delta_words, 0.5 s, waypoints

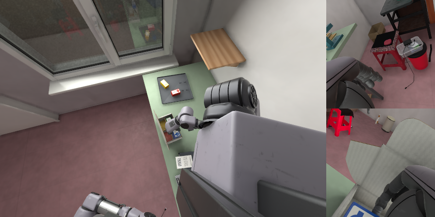R 66 800 127, 10 99 -11, -93 6 -37, 36, tips 23 -6 124, 21 50 122, 5 40 64, -11 40 66, -27 37 59. L -319 854 -372, -9 100 -1, -78 -6 62, 96, tips 15 12 123, 26 -105 124, 5 -106 125, -16 -106 122, -40 -102 103. Base. Head -74 69. Camera 924, 0 93 36, 100 0 0

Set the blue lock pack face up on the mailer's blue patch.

R down 40 tipaway 4 cw 1 tipright 10 close 15t500514502i499488494m500500500r500500500l500500500 L down 1 B500500500
